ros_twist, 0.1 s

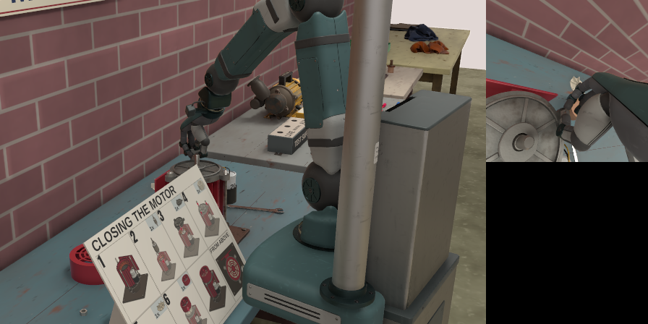R 496 -143 184, -11 4 -99, 93 -34 -11, 1, tips 16 35 106, 20 59 108, 6 45 74. Base. Camera -416 1032 720, 52 -79 -34, -83 -56 2

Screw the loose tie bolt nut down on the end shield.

twist: {linear: {x: 0.000, y: 0.000, z: 0.000}, angular: {x: 0.00, y: 0.00, z: 0.00}}
gripper: {position: 0.000}
thumb: {thumb_x: -0.009, thumb_y: -0.055, thumb_z: 0.019}
index: {index_x: -0.022, index_y: 0.055, index_z: 0.023}
middle: {middle_x: 0.000, middle_y: 0.000, middle_z: 0.000}
cmd_vel: {linear: {x: 0.000, y: 0.000}, angular: {z: 0.00}}
